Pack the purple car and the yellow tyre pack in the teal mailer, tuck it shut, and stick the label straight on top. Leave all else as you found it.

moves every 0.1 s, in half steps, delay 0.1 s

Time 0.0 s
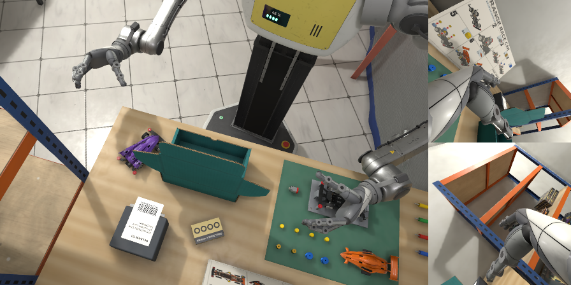C565 R434684384519492402405475483103t509490633i525612635m507613635r489613631e499674503 L579681297405483526530479593104t509510633i525388635m507387635r489387631e697664363

hold
R501506501 L500504500
R501518501e500518500 L500518500e500518500
R500534500e500536500 L500534503e500536500
R499540501e500544500 L500540503e501544501
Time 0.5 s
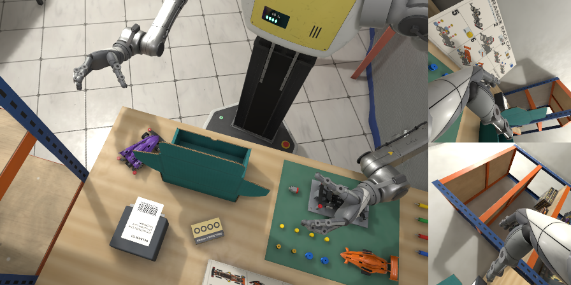C565 R435687384519493402405475483103t509490633i525612635m507613635r489613631e499675503 L579684297405483526530479593104t509510633i525388635m507387635r489387631e697665363

R499534501e500540500 L500534500e500538500
R501520501e501524501 L500520500e500524500
R501506501
hold
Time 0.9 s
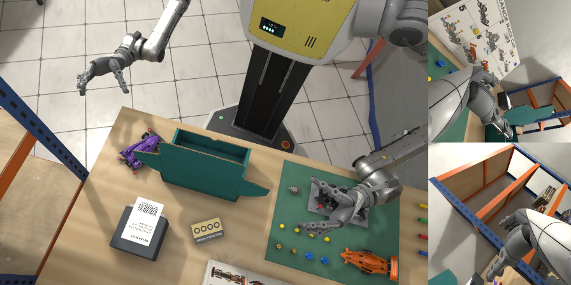C565 R435693384520492402405475483103t509490633i525612635m507613635r489613631e499683503 L579690297405483526530479593104t509510633i525388635m507387635r489387631e697673363

hold
hold
B500499501
B496492506
B490479515
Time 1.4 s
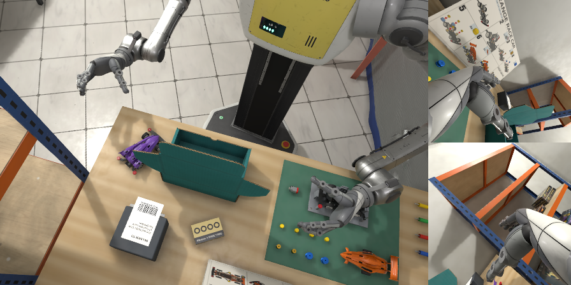C565 R435693384520493402405475483103t509490633i525612635m507613635r489613631e499683503 L579690297405483526530479593104t509510633i525388635m507387635r489387631e697673363

B484466525
B479456531
B478453533
B480456532
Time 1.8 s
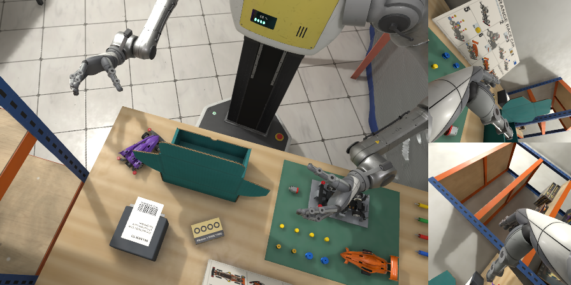C565 R428693386526493404406475477103t509490633i525612635m507613635r489613631e484683509 L579690309404483520523479595104t509510633i525388635m507387635r489387631e692673383

B483464527
B489477517
hold
hold
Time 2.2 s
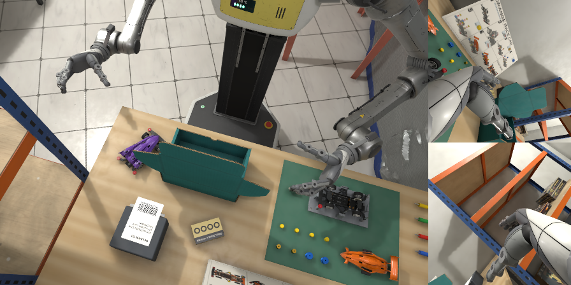C565 R419693388533492406408475469103t509490633i525612635m507613635r489613631e467683515 L575689323402483512516479597104t509510633i525388635m507387635r489387631e683673405

hold
hold
hold
hold
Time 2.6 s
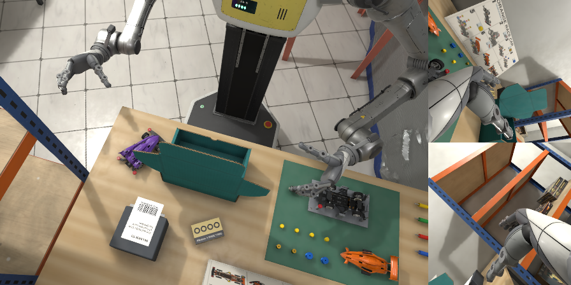C565 R421693387534493406408475469103t509490633i525612635m507613635r489613631e467683514 L577690322402482512516479596104t509510633i525388635m507387635r489387631e683673405

hold
hold
hold
hold
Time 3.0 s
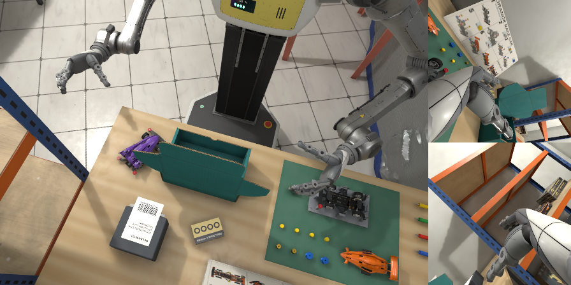C565 R420693388534492406408475469103t509490633i525612635m507613635r489613631e467683515 L576690323402483512516479597104t509510633i525388635m507387635r489387631e683673405

Lr499514501
Lr499542493
Li501500500r500564464
Lr501549446
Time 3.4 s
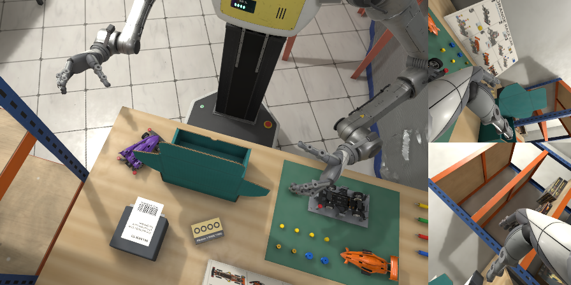C565 R420693388534493406408475469103t509490633i525612635m507613635r489613631e467683515 L576690323402483512516479597104t509510633i525388635m507387635r488407631e683673405

Lr502523456
Lr501504480
Lr501501493
Lr500499495
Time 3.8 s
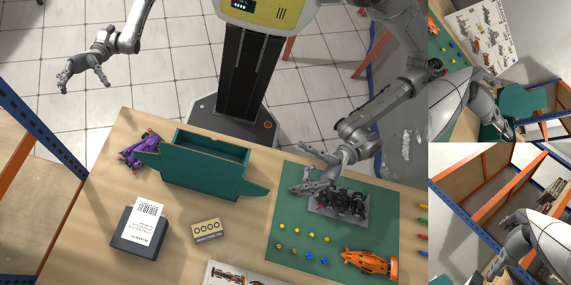C565 R420693388534493406408475469103t509490633i525612635m507613635r489613631e467683515 L576690323402483512516479597104t509510633i526388635m507387635r489457577e683673405

Lr500499496
Rr499486501
Rr499458493
Ri501500500r500436464
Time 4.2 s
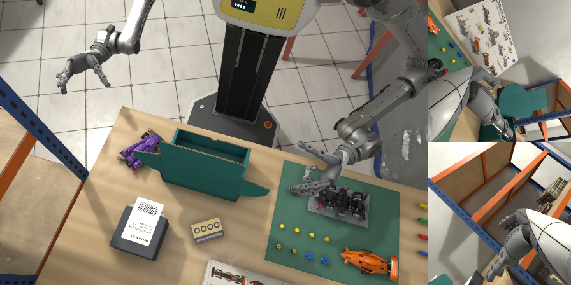C565 R420693387534493406408475469103t509490633i525612635m507613635r488609632e467683515 L576690323402483512516479597104t509510633i526388635m507387635r489456572e683673405

Rr501451446
Rr502478456
Rr501496480
Rr501499493
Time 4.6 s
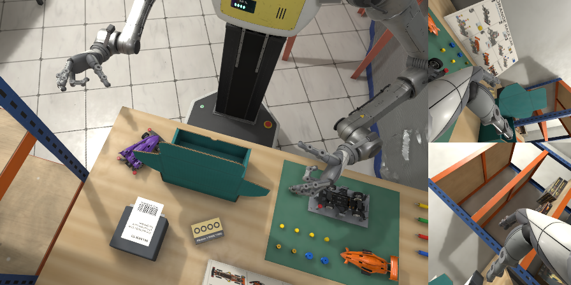C565 R420693388534493406408475469103t509490633i526612635m507613635r489544581e467683515 L576690323402483512516479597104t509510633i526388635m507387635r489456571e683673405

Rt500503501i500499500m500499500r500500495 Lt500497501i500501501m500501500
R501498496503498500500t501506501i500495501m500496500 L494496497501500496500t501494501i500505501m500504500
R504496487509498502500t501509500i500492500m500493500 L487494491504500487500t501491501i500508501m500508500
R507494477514496505500t502510500i500491500m500490500 L481488480506500478500t502490500i500509500m500510500
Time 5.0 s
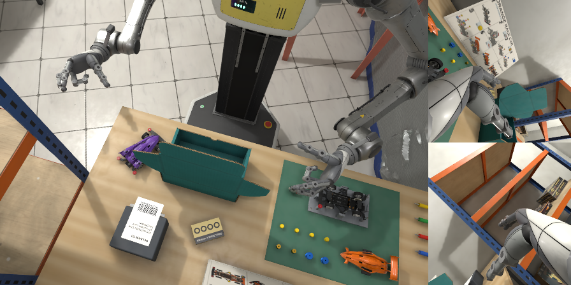C565 R420693387534493406408475468101t509493634i526610635m507611635r489543572e467683515 L576690322402484512516479596101t509507634i526391636m506389635r489456571e683673405

R511494470520494505500t500503500i500497500m500495500 L476484473507498471500t501492499i500503498m500510500
R514492464524492503500t500503500i500496500m500495500 L472476466511496464500t500498500i500501498m500505500
R517492461527490503500t500502500i500499500m500499500r500500499 L471466460512496460500t500498500m500504500
R519494461528488502500t500512500i500495500m500495500r500501498 L471452455515494460500i500503500
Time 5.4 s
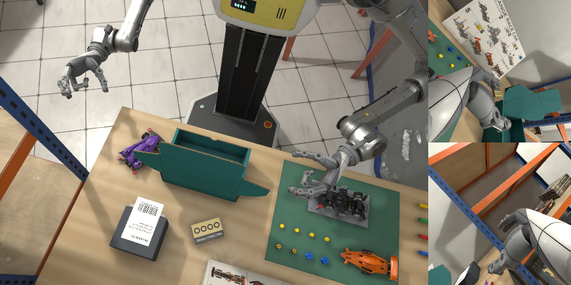C565 R422693382537505407410477463085t510501634i526602636m506603635r489543572e465684513 L571688318401499511511472595080t511496634i525400636m506400635r489456571e685668395

R518496462530488500500t500500499i500499500m500498500r500501500 L471442452518494460500t500495500i500501500
R518496465531488499500t500498500r500500501 L470436456514500458500t500501500i500499500
R518496468531490496500 L473436462508508459500t500501500i500501500
R520496469532490494500 L477438471500520462500t500495500m500503500r500500499
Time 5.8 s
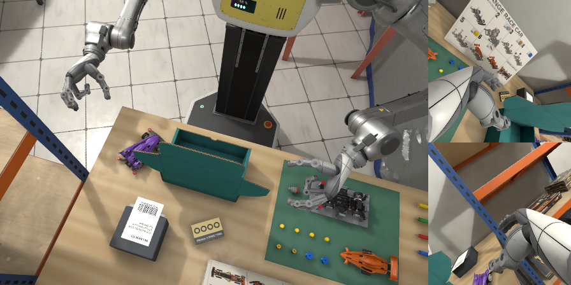C565 R427692373545524414414486451076t511506634i526599636m506599635r489544571e458684509 L565679307404527509497459591076t511494634i526401636m506403635r489456571e685649371

R520494469532488494500 L481440480490530466500t501486500i500506500m500507500r500500497
R521490471534486493500 L481444488480538471500t500501500i500500499m500499500r500501500
R524488471536486493500 L481448494476542478500i500499500r500500501
R530482470539480495500 L480450495472542483500i500498500
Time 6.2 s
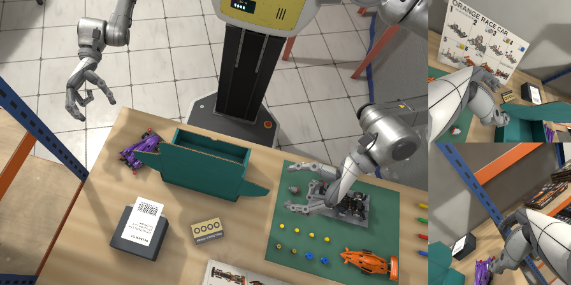C565 R432692365555543428419506442079t511503634i526599636m506599635r489543572e445682502 L560666302419554525505464593066t512487634i525404636m506407635r489457570e681625354

R533476470540472498500 L479454497471542487500
R533470476536468503500 L479456500471542490500
R533468481529464507500 L479456500469542493500
R532462486520458513500m500499500 L479456502467542494500
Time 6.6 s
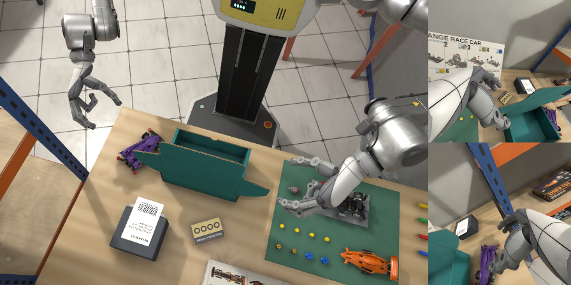C565 R438690360565557450429523434079t511503634i526599636m506599635r489543572e420666489 L556658301433566534528480594076t511495634i526402636m507403635r489456571e677614348

R531458487514454518500 L479456505466542496500
R524454489507452520500 L479456502464540497500e482478481
R521452489500450521500 L479456502462542498500e476476478
R518452489494452524500 L479460505462542498500e476486478
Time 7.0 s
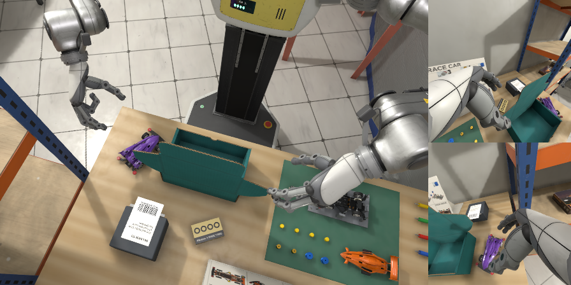C565 R446681358568571483452526416079t511503634i526599636m506598635r489543572e403644476 L551648301449579534559503581076t511495634i526402636m507403635r489456571e673609344

R515454489490454526500 L478462507463542496500
R512456490486454528500 L478464510463544496500
R509460490483456528500 L479468511462544498500
R508460488483456528500 L482472514463546496500
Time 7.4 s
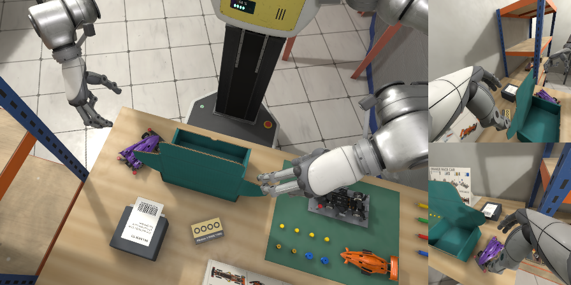C565 R448673356556583501480514403079t511503634i526599636m506598635r489543572e398631466 L546641302461589525582521554076t511495634i526402636m507403635r489456571e668606339

R508460488483456531500 L484476515462548495500
R507462490482458532500 L485482516463550493500
R505462491479458532500 L488486516463552493500
R504462490479456532500 L488490519463554493500
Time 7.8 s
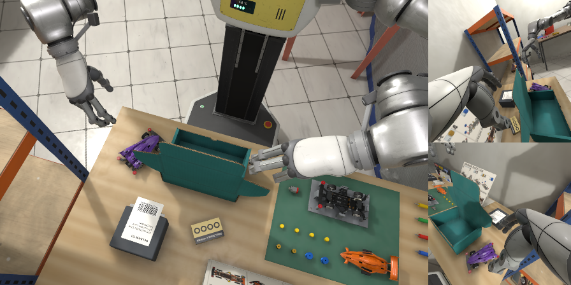C565 R448666354537593504507502400079t511503634i526599636m506598635r489543572e396624459 L543637304470594513594528520076t511495634i526402636m507403635r489456571e662607334

R502462489479458535500 L491494522463556493500e462502473
R502462489478458536500 L492496520464558495500
R504462490478458536500 L494498522464562495500
R501464490480460533500 L494500522469560496500
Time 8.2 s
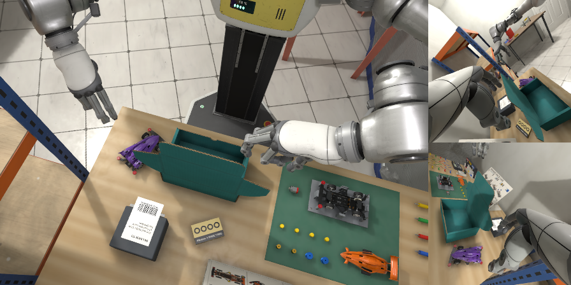C565 R448658350508600495543492410079t511503634i526599636m506598635r489543572e395620454 L541635307476597494592521467076t511495634i526402636m506403635r489456571e655608329

R501466490482466532500 L495498520473556497500
R501472493486472525500 L498498514480544498500
R503478497489480517500 L498498511486534498500
R503486500493488510500 L500500508492520500500
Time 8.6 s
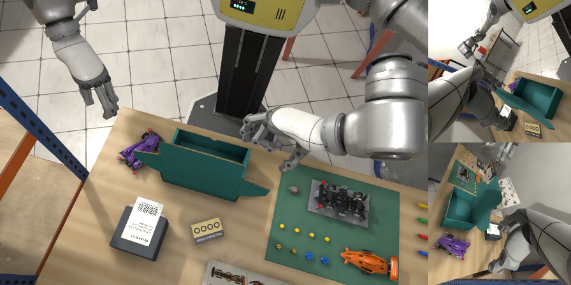C565 R447651347488597481567494426079t511503634i526599636m506598635r489543572e395617450 L539635310474595484571508430076t511495634i526402636m506403635r489456571e648610325

R501494501 L502498504497508500500
R501498501499500501500
hold
R503498503500500500500
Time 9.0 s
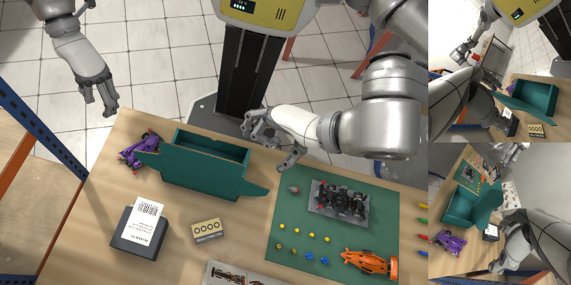C565 R447649346484596478571496430079t511503634i526599636m506598635r489543572e394617450 L539635311472595483564505423076t511495634i526402636m506403635r489456571e646611324

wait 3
L503498503
R503496506 L504498504
L504498504
hold
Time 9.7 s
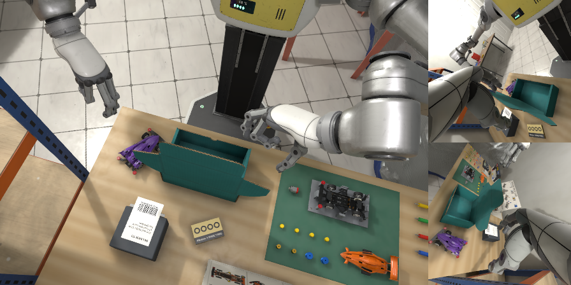C565 R447649347484596478571496430079t511503634i526599636m506598635r489543572e394616450 L539635311473595483564505423076t511495634i526402636m506403635r489456571e646611324

hold
L489508479e480502490
L472518453500502500500e458506481
L458528430501506499500
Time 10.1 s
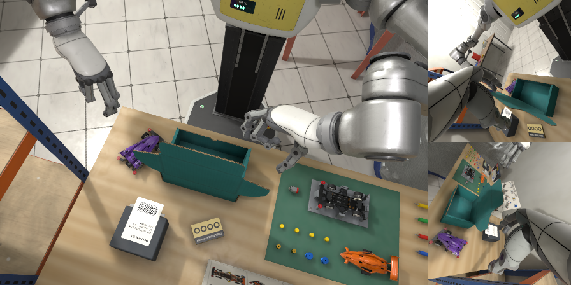C565 R447649347484596478571496430079t511503634i526599636m506598635r489543572e394616450 L538636310472595484564505424076t511495634i526402636m506403635r489456571e645611323

L452538419503508497500
L453566430503508497500
L459592447503508497500
L470612467e450556492
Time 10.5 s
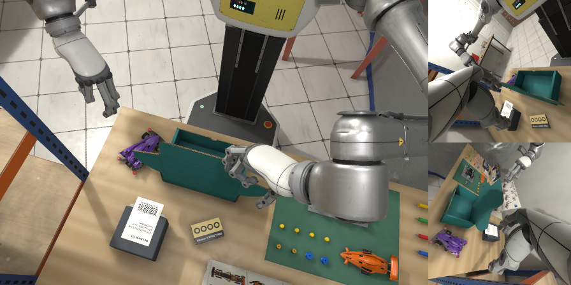C565 R447649347484596478571496430079t511503634i526599636m506598635r489543572e394616450 L528645294473596488560507420076t511495634i526402636m506403635r489456571e629616317

L475618483497502500500e462558498
L478622488e466562502
L477622490e463564505
L477620490e459564506
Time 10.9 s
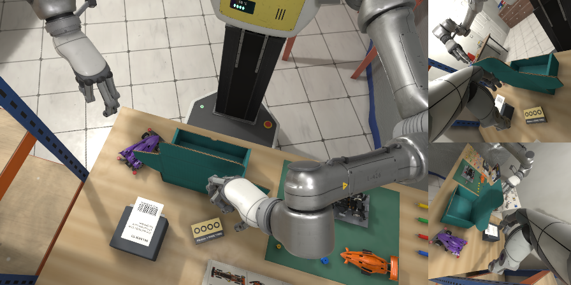C565 R447649347484596478571496430079t511503634i526599636m506598635r489543572e394616450 L521671288474596489558507419076t511495634i526402636m506403635r489456571e620629317

L478614491500500500500e457560509
L481600494500502500500e457548509
L486582495
L491562498
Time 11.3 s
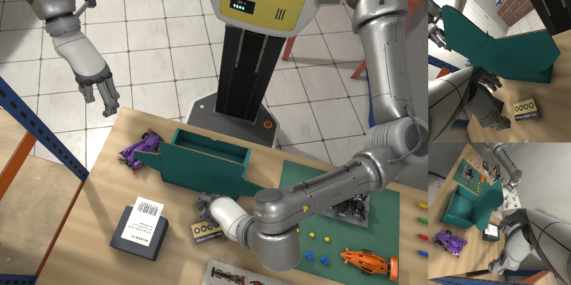C565 R447649347484596478571496430079t511503634i526599636m506598635r489543572e394616450 L516695286474596490557507418076t511495634i526402636m506403635r489456571e611641318

L494544497
L499522499
hold
L503498503
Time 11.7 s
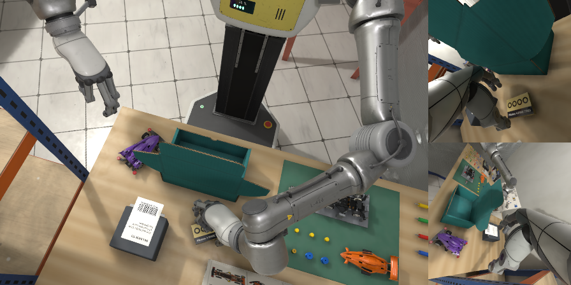C565 R447649347484596478571496430079t511503634i526599636m506598635r489543572e394616450 L514705285474596490557507418076t511495634i526402636m506403635r489456571e607646320

hold
L501502501
L501522501
L501544501
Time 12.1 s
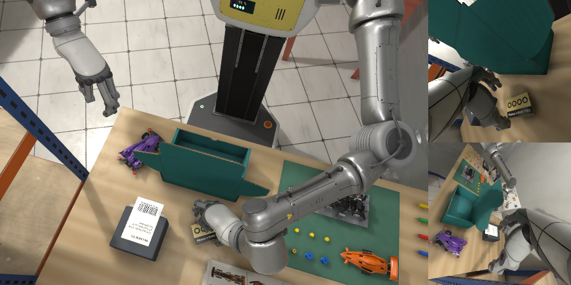C565 R447649347484596478571496430079t511503634i526599636m506598635r489543572e394616450 L514706285474596490557507418076t511495634i526402636m506403635r489456571e607646320

L501554501
L500556503500498500500
L502552504
L502542504e480514507
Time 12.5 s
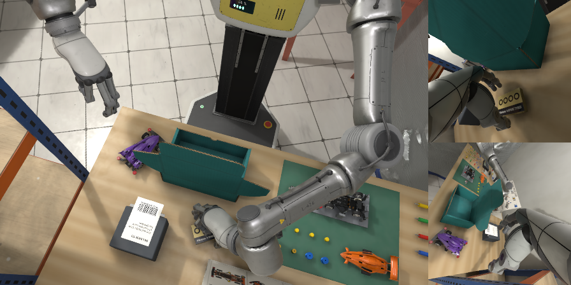C565 R447649347484596478571496430079t511503634i526599636m506598635r489543572e394616450 L514717285474596490558507419076t511495634i526402636m506403635r489456571e603652322

L503522503
hold
Lt500497500i500503500m500504500
Lt501496500i500504500m500505500
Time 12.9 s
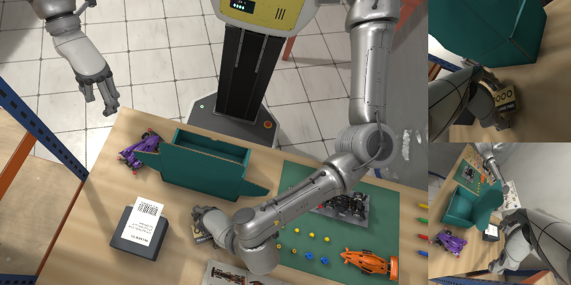C565 R447649347484596478571495430079t511503634i526599636m506598635r489543572e394616450 L514722285474596489558506419077t511495634i526402636m506403635r489456571e602653323

Li500504500m500505500
L503504503t501495500i500505500m500505500
Li500505500m500505500
L502504504501500501500t501495500i500505500m500505500
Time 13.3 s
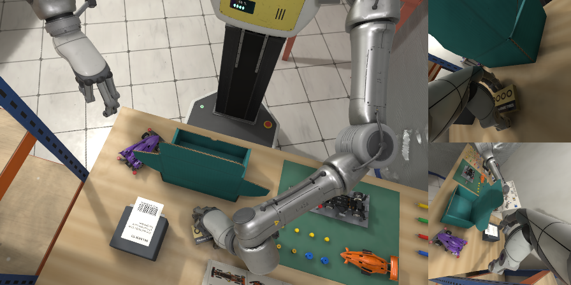C565 R447649347484596478571495430079t511503634i526599636m506598635r489543572e394616450 L514722284474596489558506419070t511494634i525408636m506408635r489456571e602653323

Lt501494500i500505500m500505500
Li500505500m500505500
L503502503t501494500i500505500m500505500
Lt501494500i500505500m500505500
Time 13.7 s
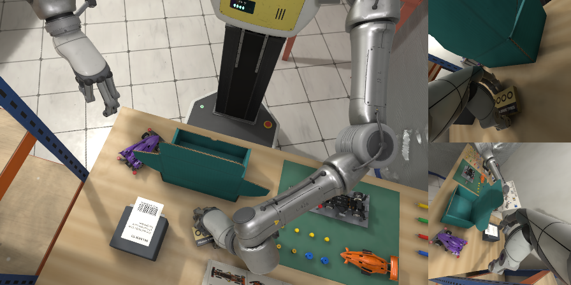C565 R447649347484596478571495430079t511503634i526599636m506598635r489543572e394616450 L514722285474596489558506419063t512493634i525412636m506415635r489456571e602653323

Lt501494500i500505500m500505500
Lt500498501i500505500m501500500
Li500505500
Li500505500
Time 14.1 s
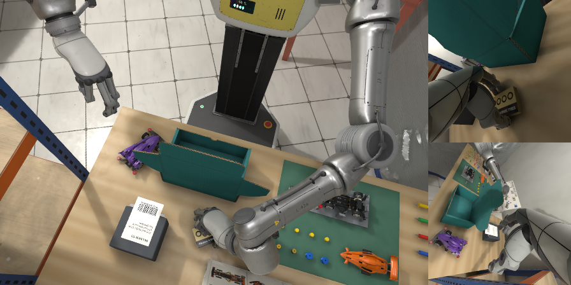C565 R447649347484596478571495430079t511503634i526599636m506598635r489543572e394616450 L514722285474596489558506419058t512492634i525416636m507418636r489456571e602653323

L503504503t500499500i500506500
Lt500500499i500506500
Li500506500
Li500507500
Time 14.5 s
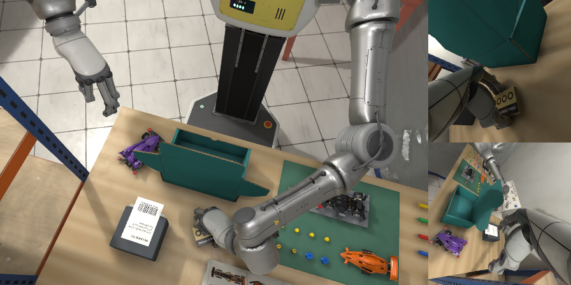C565 R447649347484596478571495430079t511503634i526599636m506598635r489543572e394616450 L514722285474596489558507419057t512492634i525421636m507417636r489456571e602653323

Li500508499
Li500508499
Li500509499
hold
Lt501494501i500504499m499502500
Lt501489500i500505498m499504499r500500499
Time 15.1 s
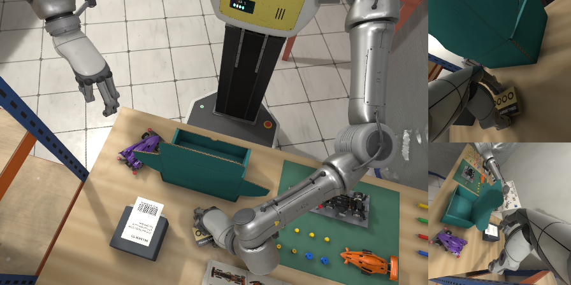C565 R447649347484596478571495430079t511503634i526599636m506598635r489543572e394616450 L513722285473596490558508419055t512492633i525424636m507417636r489456571e602654323

Lt501485500i500508498m500506499r500500497
Lt501486499r500500497
Lt501486499i499509498r500500497
Lt501486499m499506498r500500497
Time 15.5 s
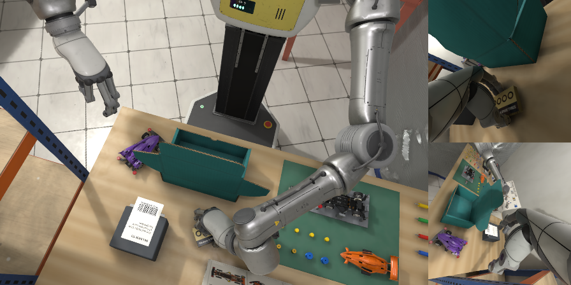C565 R447649347484596478571495430079t511503634i526599636m506598635r489543572e394616450 L514722285474596489558507419052t512489634i526424636m507419635r489456568e602653323

Lt500487499r500500497
Lt500487499r500500497
Lt500486500r500499497
L504488501t500486499m500505499r500499497
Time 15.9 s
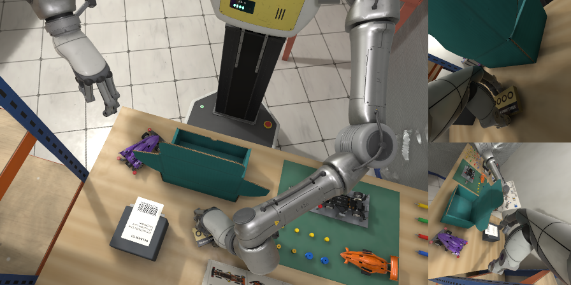C565 R447649347484596478571495430079t511503634i526599636m506598635r489543572e394616450 L514722285474596489558507419051t512489634i525424635m506419635r489456564e602653323

L504458501t500486499r500499497
L497424506500494500500t500486499r500499498
L492404515500486500500t500486499r500499499
L487394520500480500500t500486499r500498499e538456486
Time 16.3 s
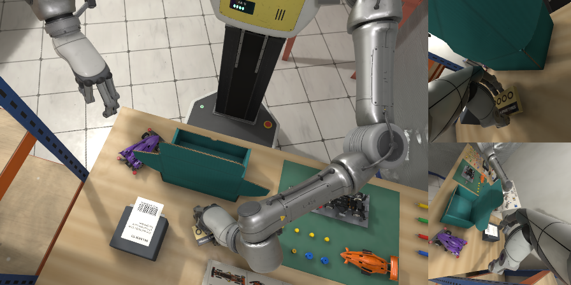C565 R447649347484596478571496430079t511503634i526599636m506598635r489543572e394616450 L513712285475596488560506421051t512489634i525425635m507419635r489455561e606650321

R503498503 L483394522500476500500t500486499e532452486
L481396524501474501500t500486499e528452487
L481396524501472501500t500486499
L481394524500472503500t500486499
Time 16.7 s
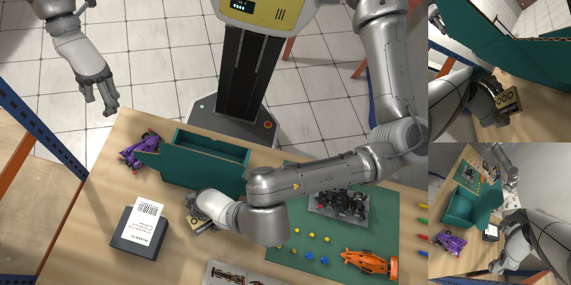C565 R447649347484596478571495430079t511503634i526599636m506598635r489543572e395616450 L510692289477596484572506431051t512489634i526425635m507419635r489453560e614640318

L480396525500474503500t500486499
L481396524501476501500t500486499
L483394522500478500500t500486499
L482394519500480500500t499486499e490438491
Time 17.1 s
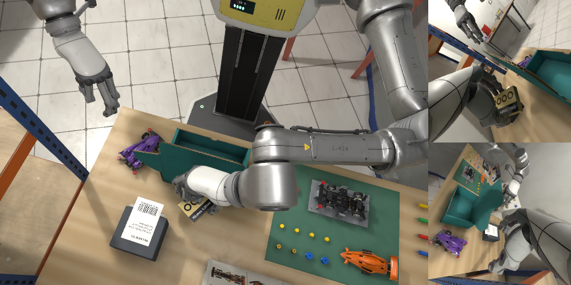C565 R447649347484596478571495430079t511503634i526599636m506598635r489543572e394616450 L505666294481596479586506449051t512489634i526425635m507419635r489453560e617629316

L484396521501482501500t499486499m500505499e488436492
L486406530501482501500t499486499
L490420550500480500500t499486499
L493442558499480501500t499486499
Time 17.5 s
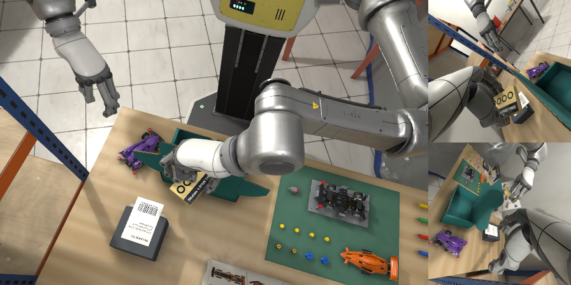C565 R447649347484596478571496430079t511503634i526599636m506598635r489543572e394617450 L501645300484596477592506462051t512489634i526425635m507419635r489453560e616616315

L497464554499484501500t499486499
L500482538501490501500t499486499
Lt499486499i499508499
L502498504t499486499
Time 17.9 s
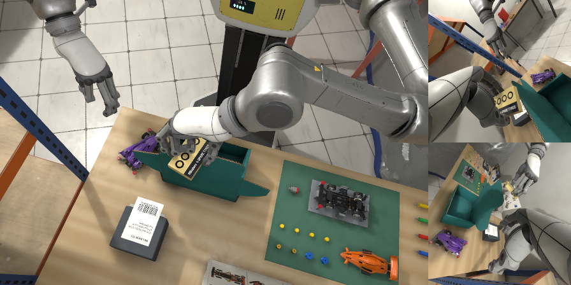C565 R447649347484596478571495430079t511503634i526599636m506598635r489543572e394616450 L500638310486596475596507472051t512489634i526425635m507419635r489453560e616610315

Lt499487499
L503498503t499487499
Lt499487499 B496501500
Lt499486499 B484503500
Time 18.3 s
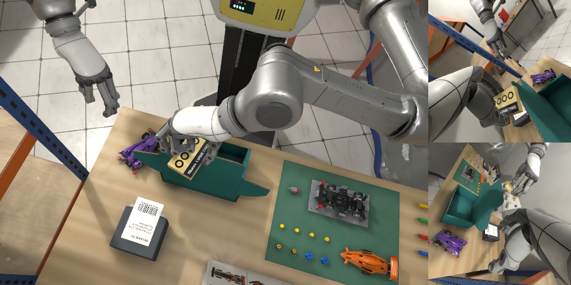C565 R447649347484596478571496430079t511503634i526599636m506598635r489543572e394617450 L500638309486596476596507472051t512489634i526425636m507419635r489453560e616610315

Lt499486499 B469506500
Lt499487499 B457508500
Lt499487499 B450510500
Lt498487499 B450510500
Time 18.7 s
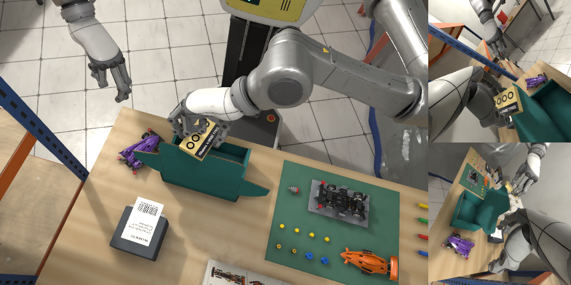C565 R454649360484596478571496430079t511503634i526599636m506598635r489543572e400616461 L506638323486596476596507472051t512489634i526425636m507419635r489453560e622610325

Lt498486499 B457508500
Lt498486499m500505499 B470506500
Lt498487499 B486503500
Lt498487499
